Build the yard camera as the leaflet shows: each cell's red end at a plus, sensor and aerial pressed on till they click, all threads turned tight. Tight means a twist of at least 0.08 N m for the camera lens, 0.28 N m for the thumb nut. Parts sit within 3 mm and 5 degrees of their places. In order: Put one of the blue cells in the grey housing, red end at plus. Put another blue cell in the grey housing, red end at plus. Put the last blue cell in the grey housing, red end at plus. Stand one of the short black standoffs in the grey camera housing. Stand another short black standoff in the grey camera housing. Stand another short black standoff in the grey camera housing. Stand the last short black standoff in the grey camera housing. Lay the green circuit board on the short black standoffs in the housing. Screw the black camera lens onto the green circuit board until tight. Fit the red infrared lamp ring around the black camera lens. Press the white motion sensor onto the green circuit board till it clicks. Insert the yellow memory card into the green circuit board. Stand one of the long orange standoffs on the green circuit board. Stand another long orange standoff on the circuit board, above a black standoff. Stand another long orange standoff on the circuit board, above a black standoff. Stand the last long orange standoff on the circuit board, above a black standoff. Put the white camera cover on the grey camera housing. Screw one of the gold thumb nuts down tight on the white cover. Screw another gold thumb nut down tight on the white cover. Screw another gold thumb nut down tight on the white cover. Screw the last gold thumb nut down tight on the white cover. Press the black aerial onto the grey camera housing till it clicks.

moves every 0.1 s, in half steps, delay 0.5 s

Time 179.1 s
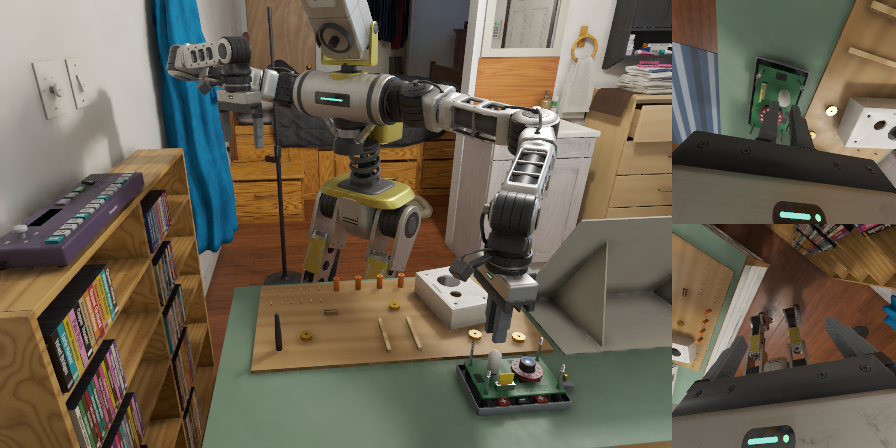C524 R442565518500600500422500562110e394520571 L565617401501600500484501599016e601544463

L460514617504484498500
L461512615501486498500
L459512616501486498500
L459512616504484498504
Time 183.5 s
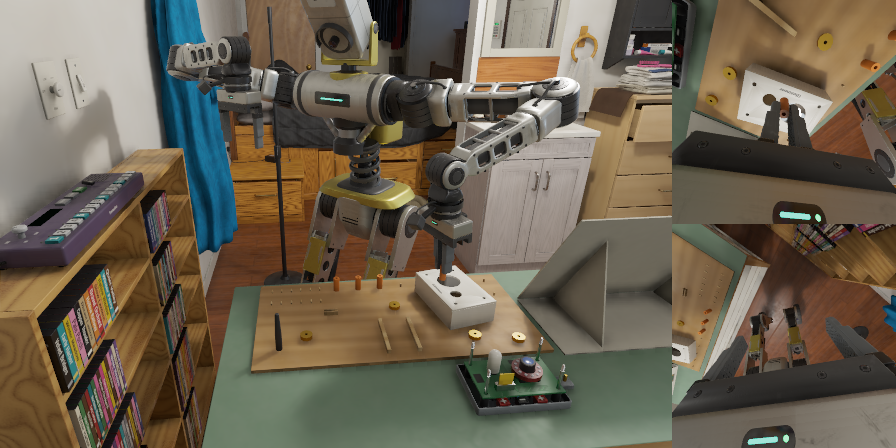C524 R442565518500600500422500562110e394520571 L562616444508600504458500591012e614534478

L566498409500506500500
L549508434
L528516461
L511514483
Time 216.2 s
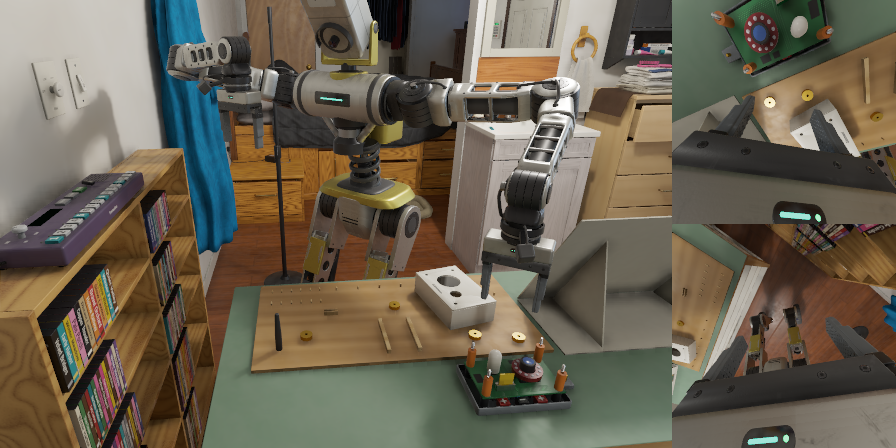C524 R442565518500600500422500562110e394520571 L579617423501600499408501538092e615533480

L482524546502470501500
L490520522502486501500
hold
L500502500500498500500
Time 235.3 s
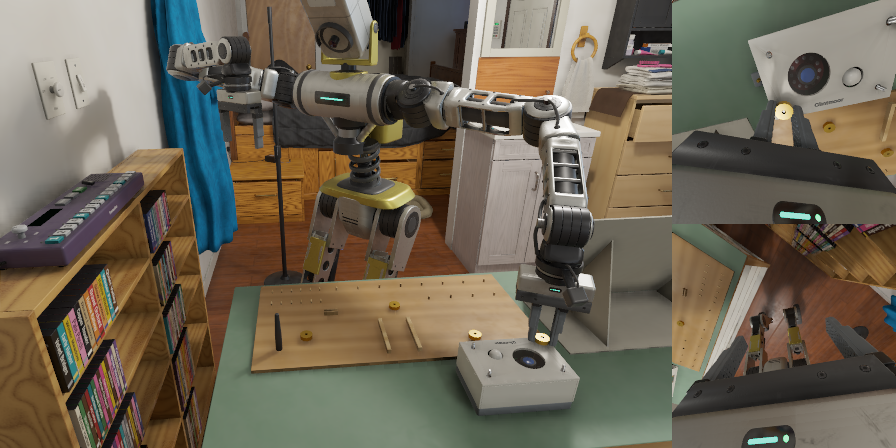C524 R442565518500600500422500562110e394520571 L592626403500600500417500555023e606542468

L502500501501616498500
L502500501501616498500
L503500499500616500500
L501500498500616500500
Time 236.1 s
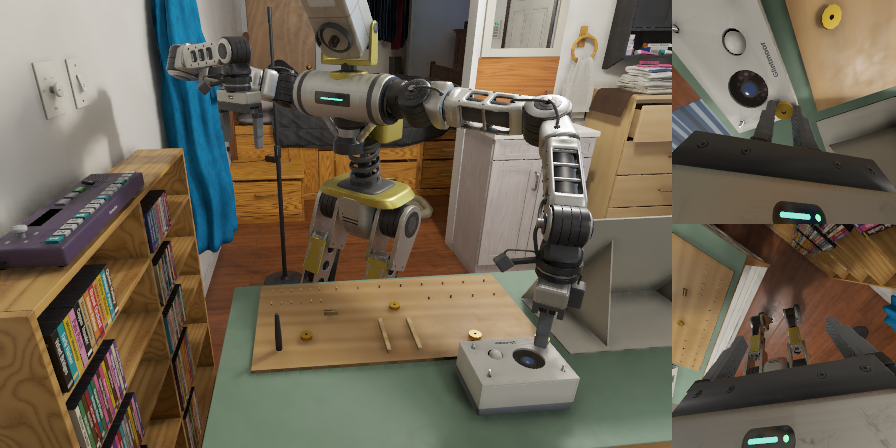C524 R442565518500600500422500562110e394520571 L592626403500600500567500575023e607542468

L500500500500518500507
L500500500500506500500
hold
hold
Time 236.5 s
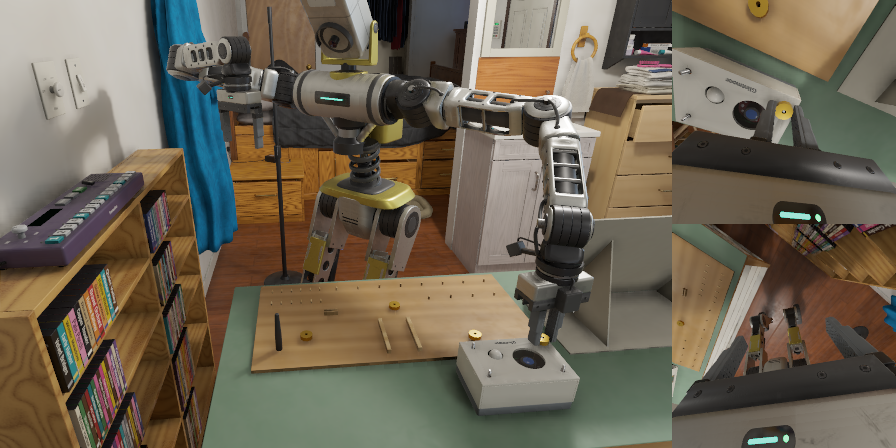C524 R442565518500600500422500562110e394520571 L592626403500600500599500516023e606542468

hold
hold
L500500500500452500500
L500500500500404500500
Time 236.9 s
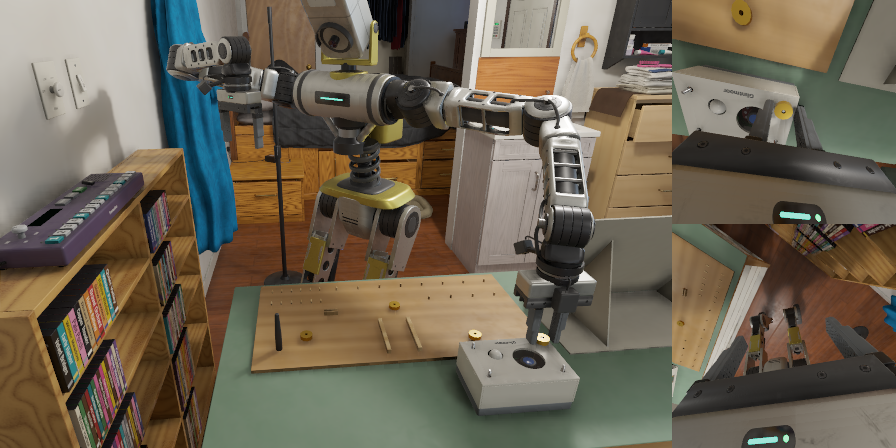C524 R442565518500600500422500562110e394520571 L592626403500600500600500508030e606542468

L500500500500384500500
L500500500500382500500
L500500500500382500500
L500500500500382500500
L500500500500382500500
L500500500500382500500
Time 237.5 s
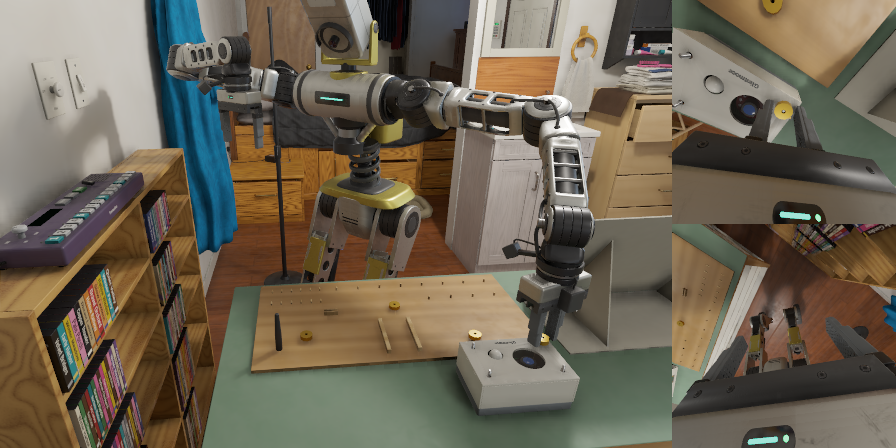C524 R442565518500600500422500562110e394520571 L592626403500600500580500560030e606542468

L500500500500382500500
L500500500500382500500
L500500500498382499500
L500500500498382499500
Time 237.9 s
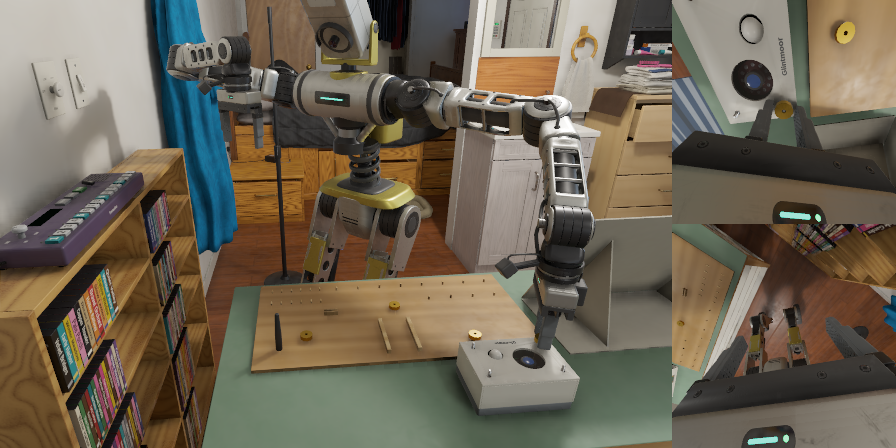C524 R442565518500600500422500562110e394520571 L592626403500600500506500600030e606542468

L500500500500382500500
L500500500500382500500
L500500500500382500500
L500500500500382500500
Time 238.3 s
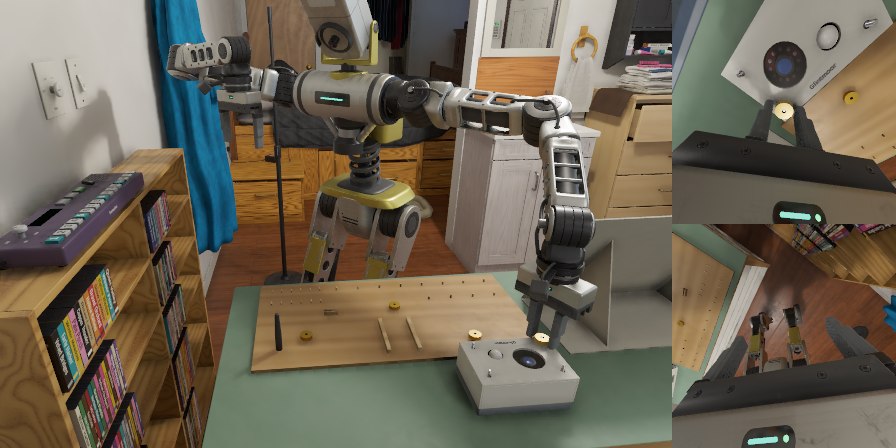C524 R442565518500600500422500562110e394520571 L592626403500600500435500576030e606542468

L500500500500382500500
L500500500500382500500
L498500499500382500500
L500500500500382500500
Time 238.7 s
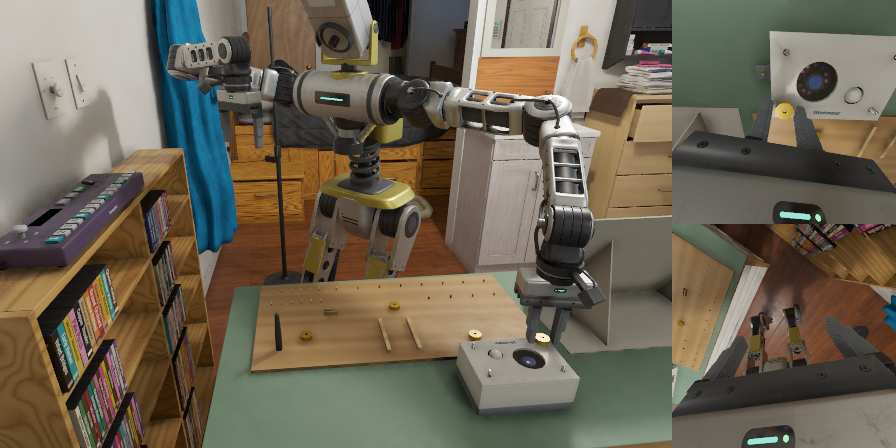C524 R442565518500600500422500562110e394520571 L592626403500600500401500488030e606542468

L500500500500382500500
L500500500500382500500
L500500500500382500500
L500500500500386500500
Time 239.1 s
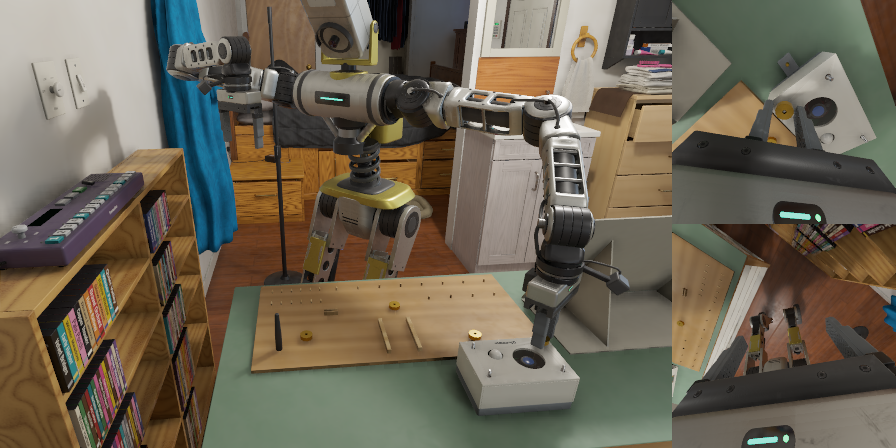C524 R442565518500600500422500562110e394520571 L592626403500600500446500416030e606542468

L500500500500406500500
L500500500500432500500
L500500500500460500500
L500500500500480500492
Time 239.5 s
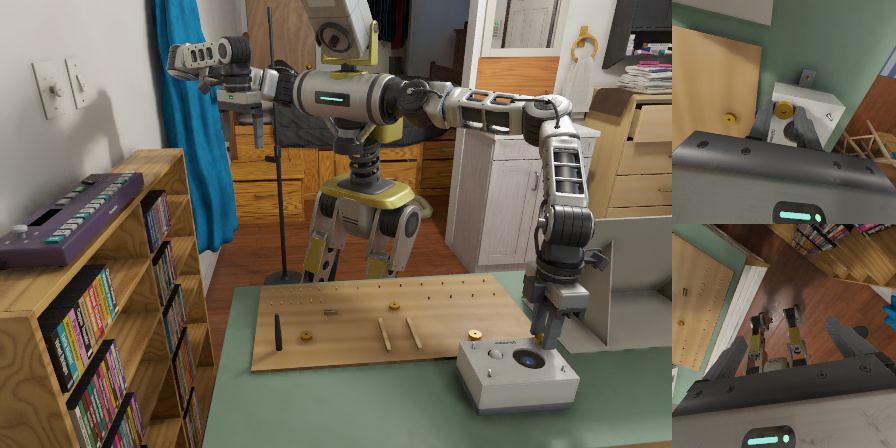C524 R442565518500600500422500562110e394520571 L592626403500600500530500404030e606542468

hold
hold
L500500500500500500497
L500500500500508500500
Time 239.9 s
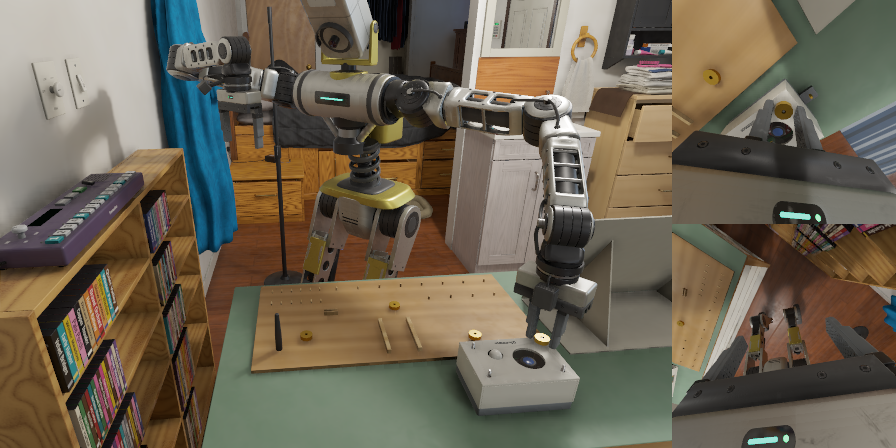C524 R442565518500600500422500562110e394520571 L592626403500600500574500433030e606542468

L500500500500550500496
L500500500500594500508
L500500500500614500500
L500500500500616500500
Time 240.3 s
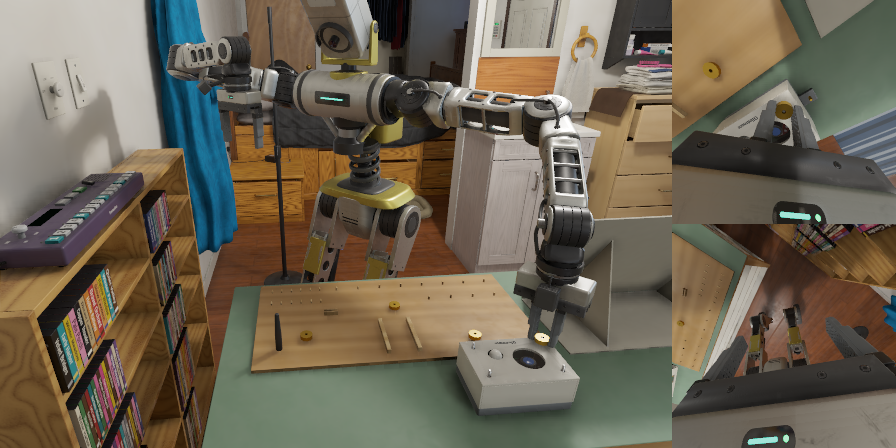C524 R442565518500600500422500562110e394520571 L592626403500600500576500435023e606542468

L500500500500618500500
L500500500500618500500
L500500500500618500500
L500500500500618500500
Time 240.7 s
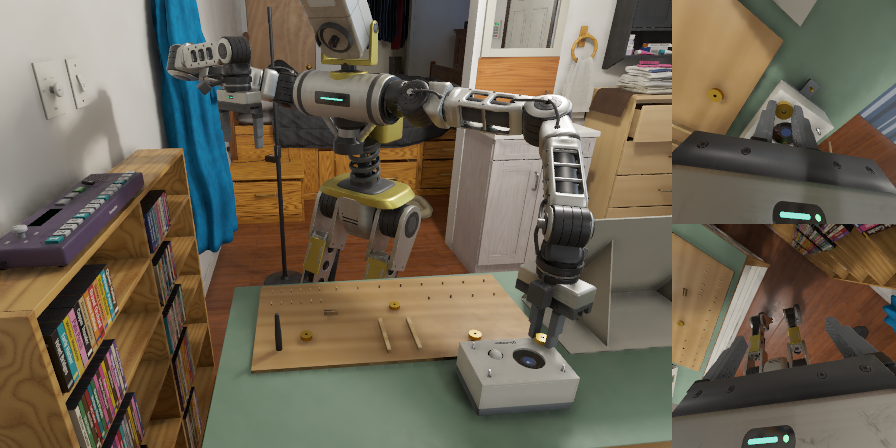C524 R442565518500600500422500562110e394520571 L592626403500600500539500408023e606542468

L500500500500618500500
L500500500500618500500
L500500500500618500500
L500500500500618500500
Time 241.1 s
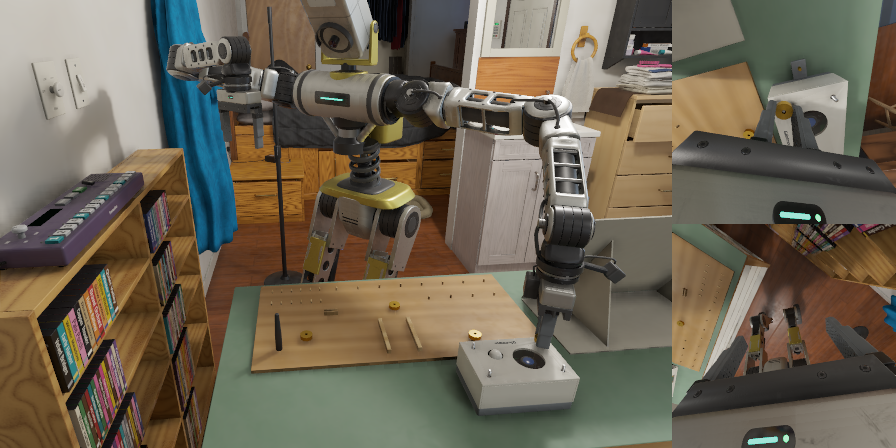C524 R442565518500600500422500562110e394520571 L592626403500600500446500416023e606542468

L500500500500618500500
L502500501500618500500
L502500501500618500500
L502500501500618500500
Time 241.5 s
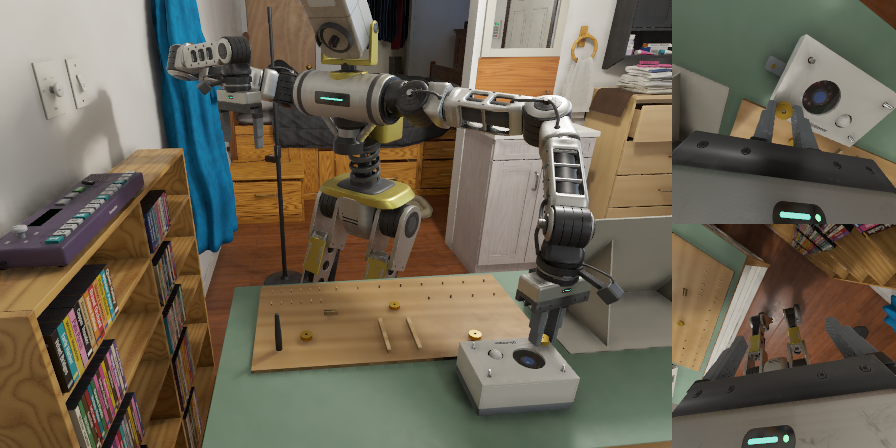C524 R442565518500600500422500562110e394520571 L592626403500600500401500488023e606542468

L500500500500618500500
L500500500500618500500
L502500501500618500500
L502500501500618500500
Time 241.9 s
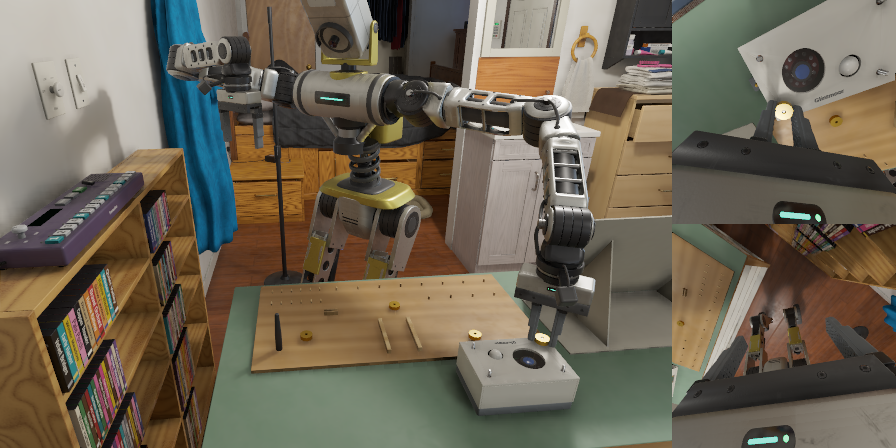C524 R442565518500600500422500562110e394520571 L592626403500600500427500568023e606542468

L502500501500618500500
L500500500500618500500
L500500500500618500500
L500500500500614500500
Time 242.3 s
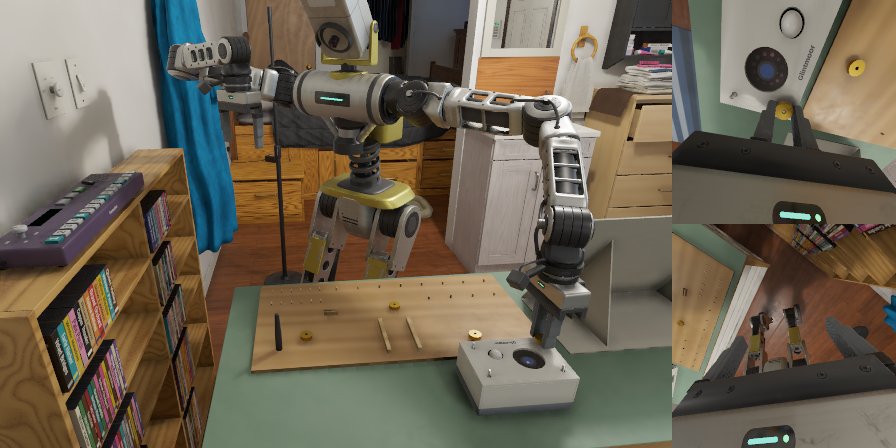C524 R442565518500600500422500562110e394520571 L592626403500600500505500600023e606542468

L500500500500594500500
L500500500500570500500
L500500500500542500500
L500500500500520500510
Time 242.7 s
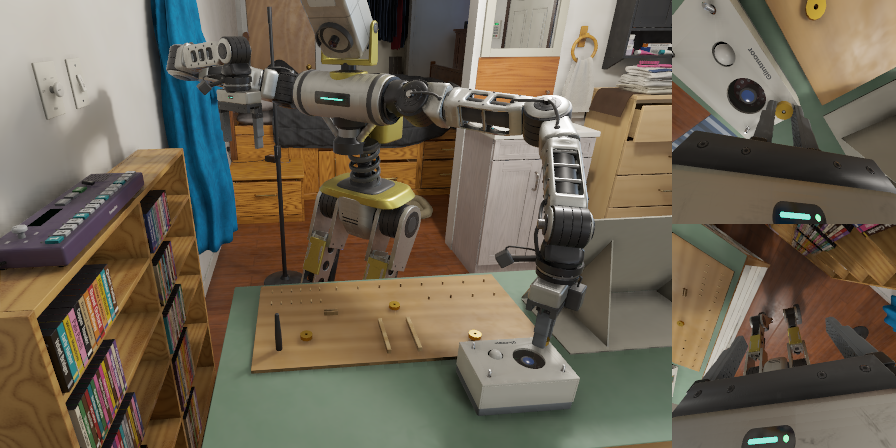C524 R442565518500600500422500562110e394520571 L592626403500600500580500560023e606542468

L500500500500506500507
hold
hold
hold
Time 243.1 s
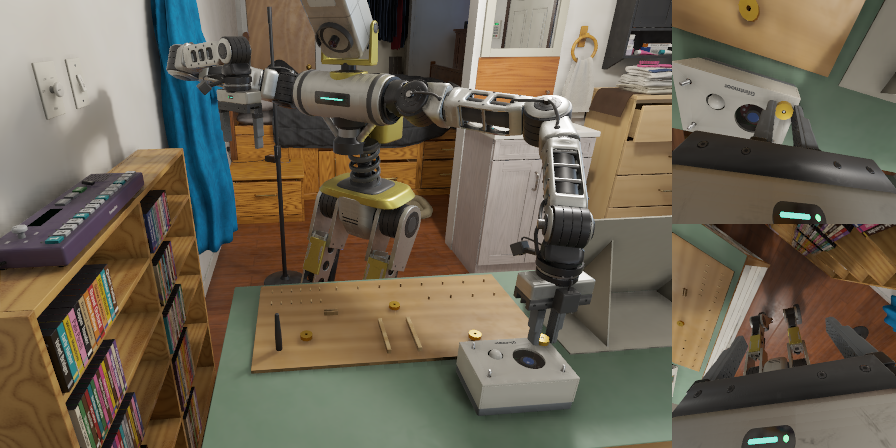C524 R442565518500600500422500562110e394520571 L592626403500600500599500511023e606542468

hold
L500500500500452500500
L500500500500404500500
L500500500500384500500
L500500500500382500500
L500500500500382500500
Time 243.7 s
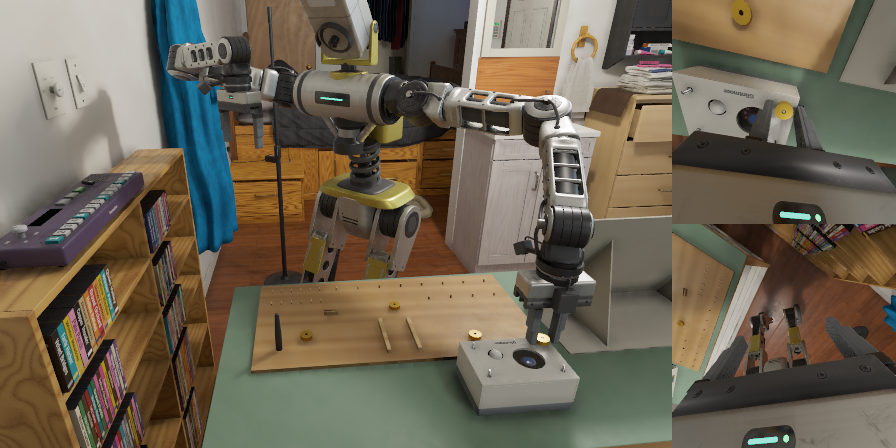C524 R442565518500600500422500562110e394520571 L592626403500600500600500508030e606542468

L500500500500382500500
L500500500500382500500
L500500500500382500500
L500500500500382500500
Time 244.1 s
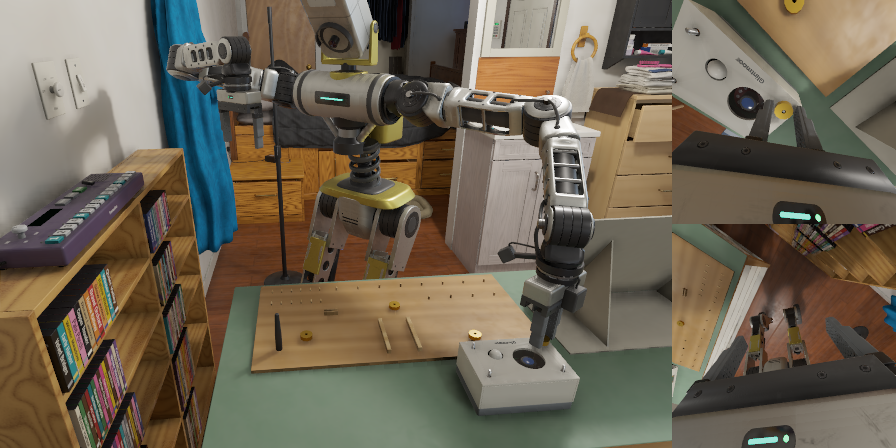C524 R442565518500600500422500562110e394520571 L592626403500600500565500576030e606542468

L500500500500382500500
L500500500500382500500
L500500500498382499500
L500500500498382499500
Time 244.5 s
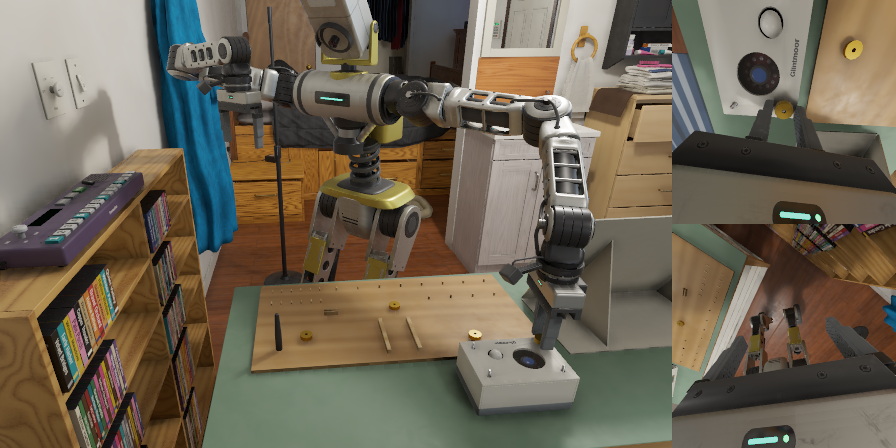C524 R442565518500600500422500562110e394520571 L592626403500600500484500599030e606542468

L500500500500382500500
L500500500500382500500
L500500500500382500500
L500500500500382500500
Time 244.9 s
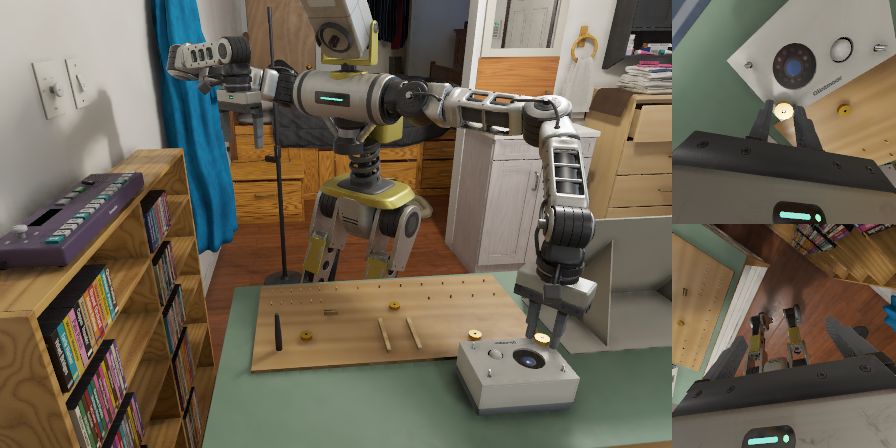C524 R442565518500600500422500562110e394520571 L592626403500600500414500551030e606542468

L500500500500382500500
L500500500500382500500
L500500500500382500500
L500500500500382500500
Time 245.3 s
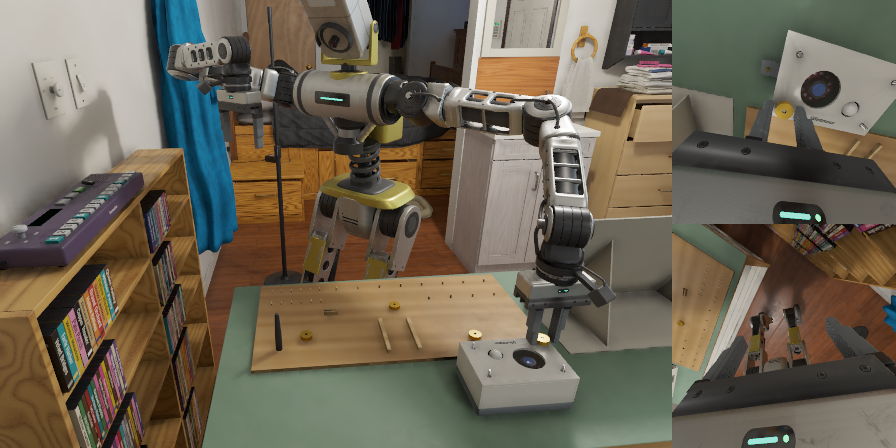C524 R442565518500600500422500562110e394520571 L592626403500600500406500467030e606542468

L500500500500382500500
L500500500500382500500
L500500500500386500500
L500500500500406500500
